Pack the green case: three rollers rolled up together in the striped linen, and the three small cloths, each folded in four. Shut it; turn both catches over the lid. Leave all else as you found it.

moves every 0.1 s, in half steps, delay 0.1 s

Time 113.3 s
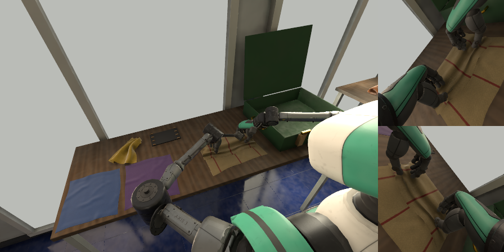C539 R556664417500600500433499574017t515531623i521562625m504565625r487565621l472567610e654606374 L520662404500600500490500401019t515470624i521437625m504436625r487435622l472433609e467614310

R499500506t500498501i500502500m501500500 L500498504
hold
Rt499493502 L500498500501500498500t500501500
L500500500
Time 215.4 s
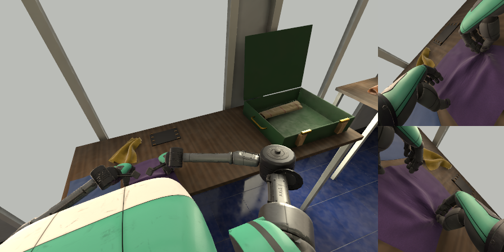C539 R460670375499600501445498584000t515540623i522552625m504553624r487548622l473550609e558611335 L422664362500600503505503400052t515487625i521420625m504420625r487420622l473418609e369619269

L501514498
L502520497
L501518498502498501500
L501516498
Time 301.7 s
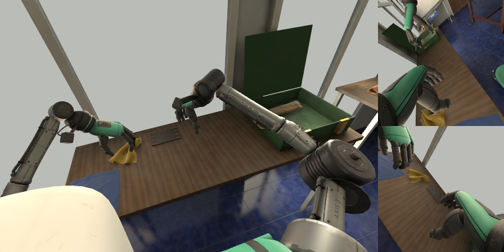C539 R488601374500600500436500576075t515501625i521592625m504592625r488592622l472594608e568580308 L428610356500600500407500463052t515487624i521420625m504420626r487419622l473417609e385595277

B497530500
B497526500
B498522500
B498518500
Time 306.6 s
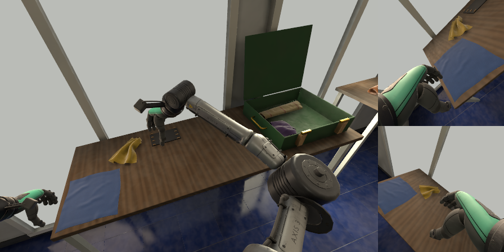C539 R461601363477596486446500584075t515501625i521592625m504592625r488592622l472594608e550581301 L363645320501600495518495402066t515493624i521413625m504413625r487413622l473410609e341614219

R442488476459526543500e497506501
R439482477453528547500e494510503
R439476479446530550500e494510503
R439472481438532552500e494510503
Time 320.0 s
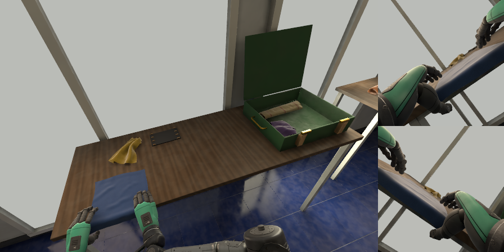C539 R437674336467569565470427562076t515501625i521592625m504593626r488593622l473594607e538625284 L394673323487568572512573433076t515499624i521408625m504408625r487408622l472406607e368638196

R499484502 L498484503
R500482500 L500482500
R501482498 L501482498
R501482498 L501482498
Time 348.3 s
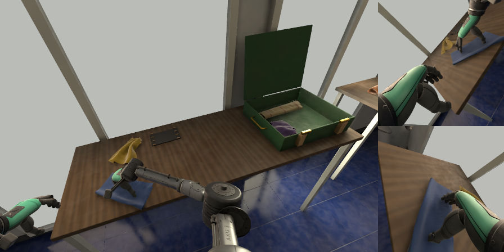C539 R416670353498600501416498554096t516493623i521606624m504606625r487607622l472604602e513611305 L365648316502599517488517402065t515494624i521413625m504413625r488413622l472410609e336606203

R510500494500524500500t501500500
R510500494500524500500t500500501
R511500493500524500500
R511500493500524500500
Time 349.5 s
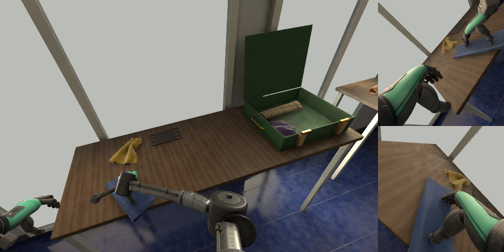C539 R422670350499600501451498587096t516493623i521606624m504607625r487607622l472604602e516616301 L365648316502599517488517402065t515494624i521413625m504413625r488413622l472410609e336605203

R509502496500524500500
R509502496500524500500
R508502498500524500500
R508502498500524500500m500500501
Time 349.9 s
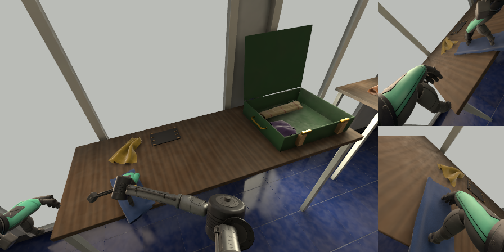C539 R424670349499600502469498595096t516493623i521606624m504607625r487607622l472604602e515618300 L365648316502599517488517402065t515494624i521413625m504413625r488413622l472410609e336605203

R508502498498522499500
R506502497498518499500m500499501
R505502499501514498500
R504502500501510498500
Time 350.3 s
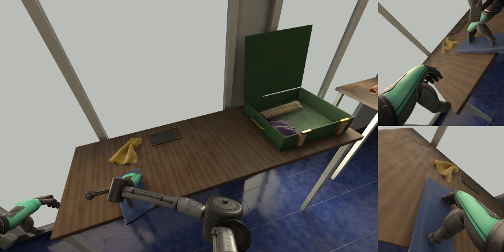C539 R425670349499600502482498598096t516493623i521606624m504607626r487607622l472604602e513619299 L365648316502599517488517402065t515494624i521413625m504413625r488413622l472410609e336605203

Rm500498500
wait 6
Rm499499500
hold
hold
hold
hold
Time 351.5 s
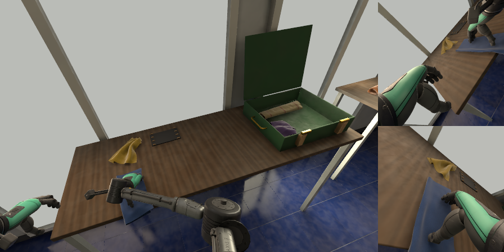C539 R425670349500600502484498599096t516493623i521606624m504606625r487607622l472604602e512619299 L365648316502599517488517402065t515494624i521413625m504413625r488413622l472410609e336605203

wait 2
R501502498500502500500
R502502497500504500500
R504502493500508500500
R505502491498510499500
R506502490498510499500
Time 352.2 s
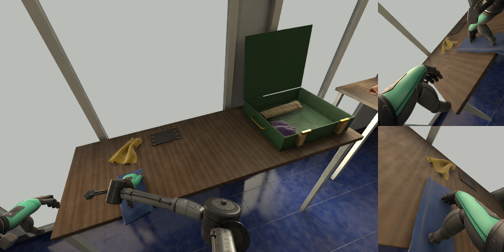C539 R426670348500600502488498599096t516493623i521606624m504606625r487607622l472604602e512620299 L365648316502599517488517402065t515494624i521413625m504413625r488413622l472410609e336605203

R505502491500510500500m501500500
R507502492500510500500
R506502494500508500500
R503502495498506499500m500499500
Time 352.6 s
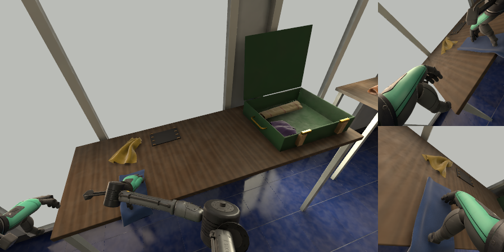C539 R427670347500600502495498600096t516493623i521606624m504606625r487607622l472604602e512621298 L365648316502599517488517402065t515494624i521413625m504413625r488413622l472410609e336605203

R503502495t499500500
R502502497500502500500m499499500
hold
hold
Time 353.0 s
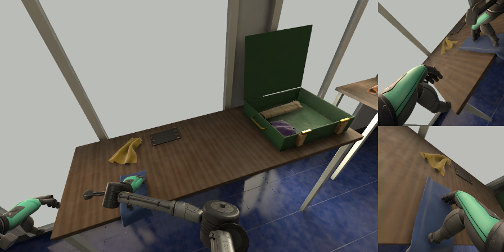C539 R427670346500600502498498600096t516493623i521606624m504606625r487607622l472604602e512621298 L365648316502599517488517402065t515494624i521413625m504413625r488413622l472410609e336605203

hold
hold
Rm500499501
hold
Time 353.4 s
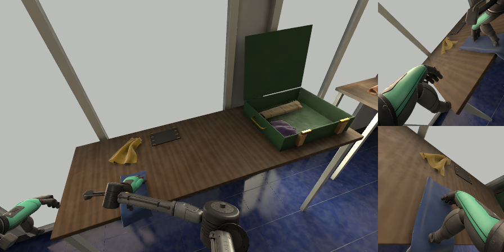C539 R427670346500600502498498600096t516493623i521606624m504606625r487607622l472604602e512621298 L365648316502599517488517402065t515494624i521413625m504413625r488413622l472410609e336605203

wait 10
Rm500499500
hold
Rt501500500
hold
hold
hold
hold
hold
hold
hold
hold
Rt500500501
hold
hold
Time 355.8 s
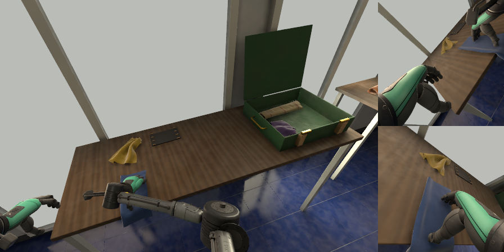C539 R428670346500600502498498600096t516493624i521606624m504606625r487607622l472604602e512621298 L365648316502599517488517402065t515494624i521413625m504413625r488413622l472410609e336605203

Rt500499499
hold
hold
hold
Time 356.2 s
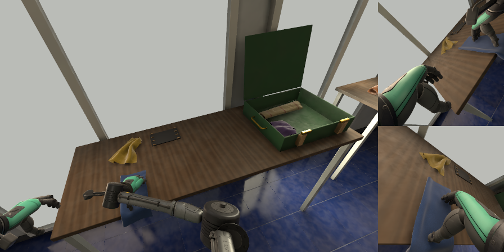C539 R428670346500600502498498600096t516492623i521606624m504606625r487607622l472604602e512621298 L365648316502599517488517402065t515494624i521413625m504413625r488413622l472410609e336605203

Rt500501500
hold
Rt499505503i500495502m499498500r500498500l500499501
R500496500t499509502i500490501m500493500r500493500l500495503
R501488498498496499500m500488500r500488500l501492504e505490507
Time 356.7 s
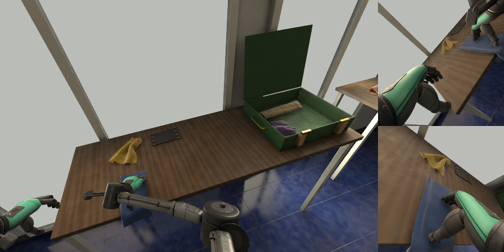C539 R427670346500600502498498600092t515495625i521601626m504604625r488604622l472603603e512621298 L365648316502599517488517402065t515494624i521413625m504413625r488413622l472410609e336605203

R504480493500492500500t500504500m500489500r500489500l501492504
R506472485502490501500t500502499i500496500m500495500r500495500l500497501
R509476473504490500500t500501500r500495500l500497501
R513486466504490500500t500513501i500490501m500497500r500495500l500495502
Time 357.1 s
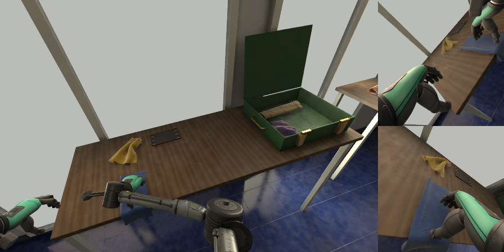C539 R428666344499600502493498600078t515501625i521594625m504594625r488594622l473595607e514620299 L365648316502599517488517402065t515494624i521413625m504413625r488413622l472410609e336605203

R516496461504488500500t500500499i500499500m500499500r500499500l500501500
R517498462506488501500t500497499m500499500r500502500
R516498461506488501500
R514500460504488500500
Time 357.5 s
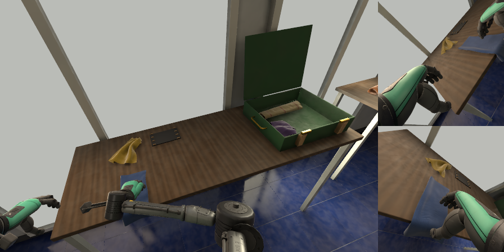C539 R432665335498600507484493598075t515502624i521592625m504592625r488592622l473593608e522621296 L365648316502599517488517402065t515494624i521413625m504413625r488413622l472410609e336605203

R513502461508490502500
R514504464512490502500e531500490
R510508471519492504500e529500489
R506510481523492504500
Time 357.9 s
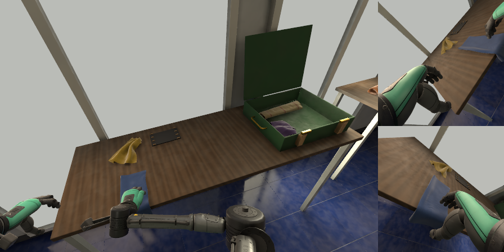C539 R434665329496599513478486597076t515501624i521592625m504592625r488593622l473593608e527621294 L365648316502599517488517402065t515494624i521413625m504413625r488413622l472410609e336605203

R503514486524494507500
R504516489524496507500
R503516490526496508500
R501516491526496508500
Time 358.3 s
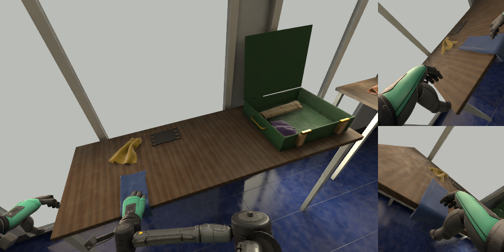C539 R435667327491595529475469592076t515501624i521592625m504592625r488593622l473593608e531622291 L365648316502599517488517402065t515494624i521413625m504413625r488413622l472410609e336605203

R502516492526496508500
R501516491526496508500
R501516494527496506500
R501516494527496506500e501510491
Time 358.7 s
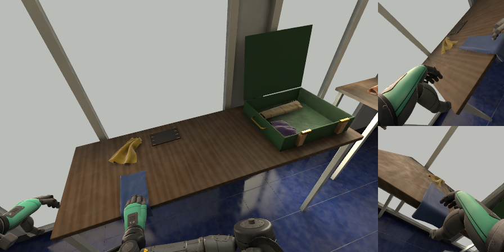C539 R434671326485587548475450583076t515501624i521592625m504592625r488593622l473593608e533625287 L365648316502599517488517402065t515494624i521413625m504413625r488413622l472410609e336605203

R500518496526496508500e498508492
R499518497526498508500
R500518500523498508500 L500498500
R499516502521498507500
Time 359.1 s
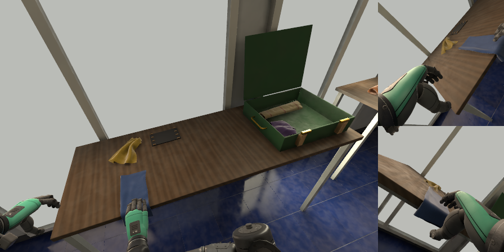C539 R434674326479576562477435572076t515501624i521592625m504592625r488593622l473593608e532628285 L365648316502599517488517402065t515494624i521413625m504413625r488413622l472410609e336605203

R498514503516500504500
R497510505512500502500
R500506504506500501500
hold
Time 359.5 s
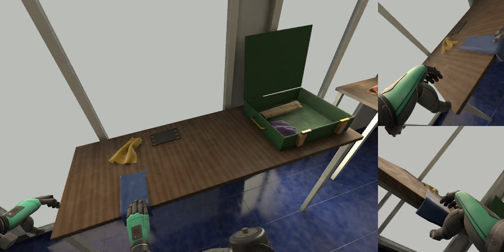C539 R434676327477570568478428566076t515501624i521592625m504592625r488593622l473593608e530629284 L365648316502599517488517402065t515494624i521413625m504413625r488413622l472410609e336605203

hold
R500498504
R498498508
R497498514502500501500
R493498517
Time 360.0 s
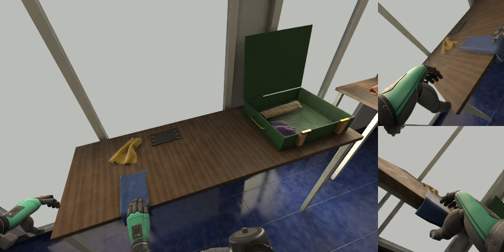C539 R434676328477570568478428566076t515501624i521592625m504592625r488593622l473593608e530629284 L365648316502599517488517402065t515494624i521413625m504413625r488413622l472410609e336605203

R494498519
R493496521
R495494520502500501500
R495490518
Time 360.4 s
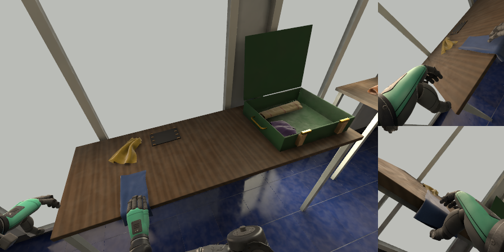C539 R432675332477569569478428565076t515501624i521592625m504592625r488593622l473593608e529629285 L365648316502599517488517402065t515494624i521413625m504413625r488413622l472410609e336605203

R498488512
R498482508
R498480503e501492510
R499478502
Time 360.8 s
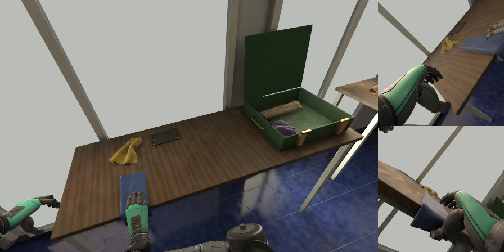C539 R431672334477569569479427565076t515501624i521592625m504592625r488593622l473593608e529628287 L365648316502599517488517402065t515494624i521413625m504413625r488413622l472410609e336605203

R501478498
R502478497
R500480496
R502482497
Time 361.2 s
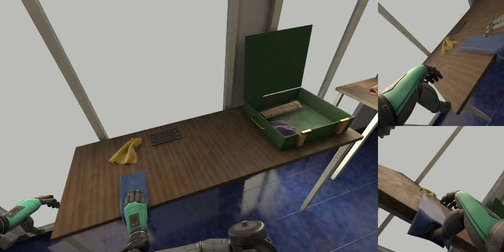C539 R432668334477569569478427565076t515501624i521592625m504592625r488593622l473593608e530627287 L365648316502599517488517402065t515494624i521413625m504413625r488413622l472410609e336605203

R502486497
R501492498
hold
R500498500
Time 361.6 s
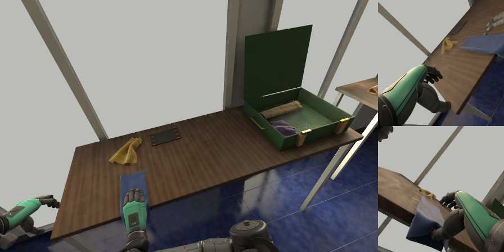C539 R432666333477569569479427565076t515501624i521592625m504592625r488593622l473593608e531626287 L365648316502599517488517402065t515494624i521413625m504413625r488413622l472410609e336605203

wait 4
R501504498t500495500i500505500m500505500r500505500l499505498
R501508498t500490500i500507501m500510500r500509500l499508497
R499514497r500509500l499508496
R499516497i500505500
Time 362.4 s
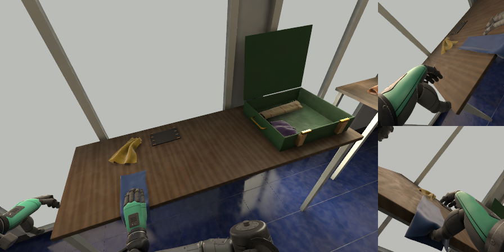C539 R432667333477568569479427565091t515493624i521599626m504600625r487600622l472598606e530627287 L365648316502599517488517402065t515494624i521413625m504413625r488413622l472410609e336605203

R502520497
R503520495
R501520494l500502499
R502518492
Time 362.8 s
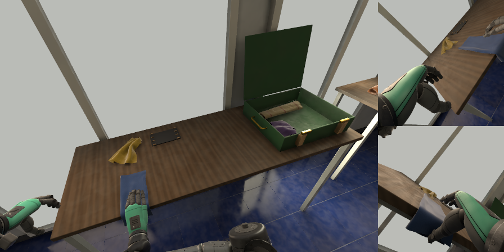C539 R432671332477568569479427565095t515491624i521601626m504602625r487603622l472600605e530628286 L365648316502599517488517402065t515494624i521413625m504413625r488413622l472410609e336605203

R502518492
R502518492e496502500
R502516492
R503514495
